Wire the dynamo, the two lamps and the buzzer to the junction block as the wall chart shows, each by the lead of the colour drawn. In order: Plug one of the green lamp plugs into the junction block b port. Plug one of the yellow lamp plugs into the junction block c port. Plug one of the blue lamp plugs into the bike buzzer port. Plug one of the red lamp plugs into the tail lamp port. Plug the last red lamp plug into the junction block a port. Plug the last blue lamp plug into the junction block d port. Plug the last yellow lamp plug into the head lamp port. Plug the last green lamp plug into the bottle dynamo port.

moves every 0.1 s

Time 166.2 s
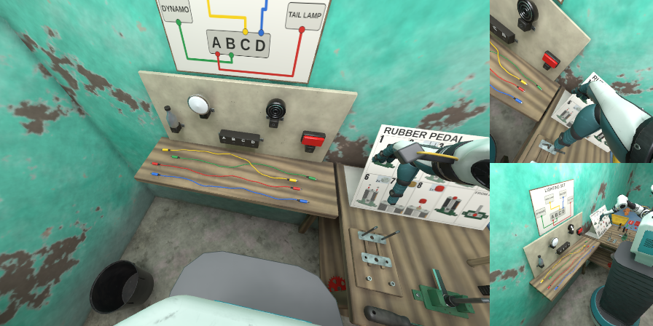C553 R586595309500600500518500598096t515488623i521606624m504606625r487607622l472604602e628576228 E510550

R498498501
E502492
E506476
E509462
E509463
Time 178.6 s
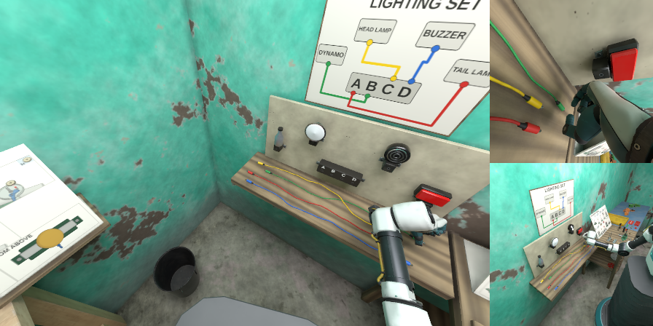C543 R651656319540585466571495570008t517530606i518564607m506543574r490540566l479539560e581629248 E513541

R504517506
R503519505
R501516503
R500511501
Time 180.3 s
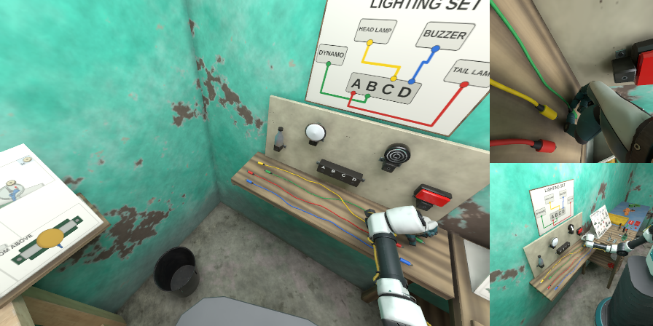C543 R654665323541585466570495571002t517534605i518558607m506543574r490541566l479539559e580628251 E513541

Rt501504498l501500497
Rt501505499i501495499m500500497r500500497
Rm500500497r500500497l501501498
Rm500500497l500500498
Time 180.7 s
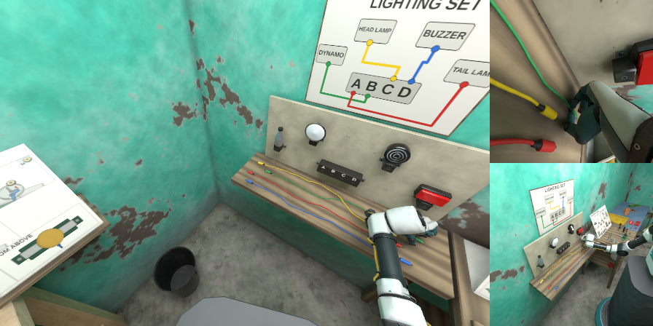C543 R654665323541585466570495571001t517535605i519558607m506544570r491540562l479540556e580628251 E513541

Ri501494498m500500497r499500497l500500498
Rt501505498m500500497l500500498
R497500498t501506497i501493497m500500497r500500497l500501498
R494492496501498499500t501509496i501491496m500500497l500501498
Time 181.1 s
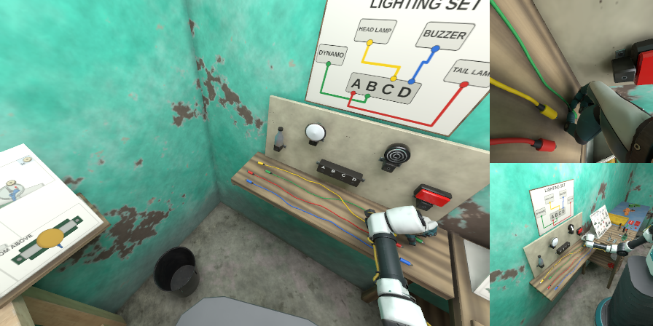C543 R653665322541585466570495571001t517535606i519557607m506544566r490540559l479540553e580628251 E513541

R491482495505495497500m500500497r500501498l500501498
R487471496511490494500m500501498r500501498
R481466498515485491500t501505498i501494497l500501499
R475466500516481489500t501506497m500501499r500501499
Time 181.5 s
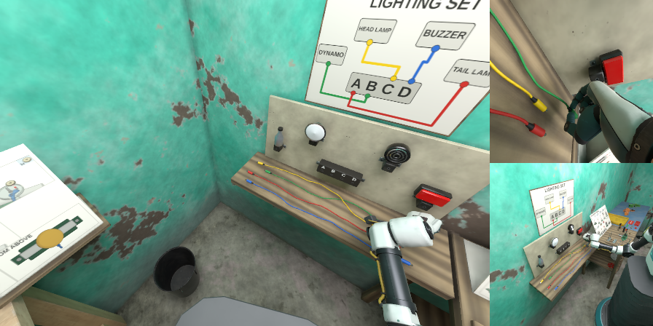C543 R649656322551585484559479578001t517535606i518557608m506544563r490541557l478541551e580632238 E513541

R470467503515479487500t501507497i502493496
R467469507514478486500t501509496i502492495r499501499
R463471511512477486500i502491495r499501499
R459473514510476486500t501510495i501490494
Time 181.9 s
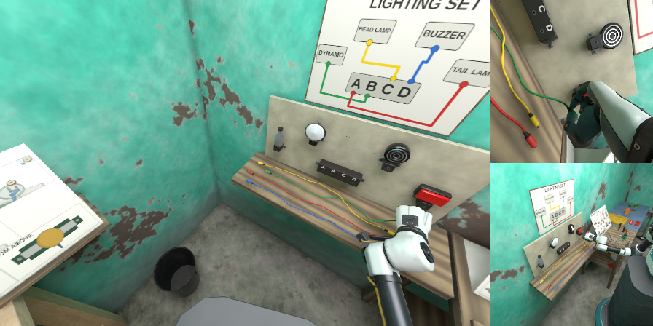C543 R634641327567571523521452585001t517535606i520557608m506545563r490542556l478542551e576635222 E513541

R457476517507475486500
R456481519504476487500r500501500
R456485521501477488500
R460490521497478490500
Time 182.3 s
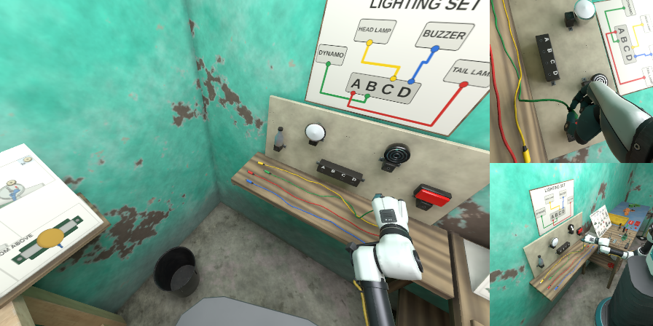C543 R616633336566557548483449584001t517535606i518557608m506545563r490543556l478542551e568638219 E513541

R464494521495480493500
R465497522493481495500
R462501525490479497500
R459504530487475498500
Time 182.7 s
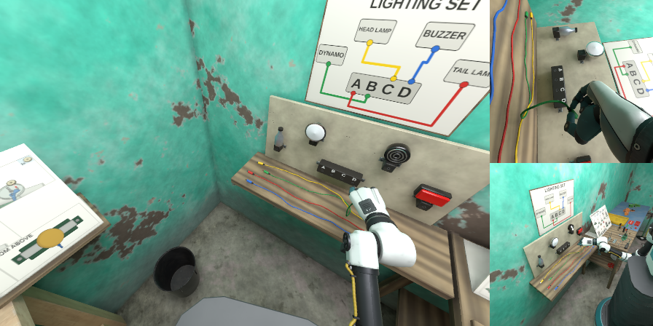C543 R601633346555559559456461581001t517535606i518557608m506545563r490543556l478542551e560639227 E513541

R461508533484474500500
R465511534483474503500
R472513535482476506500
R479514535482477508500
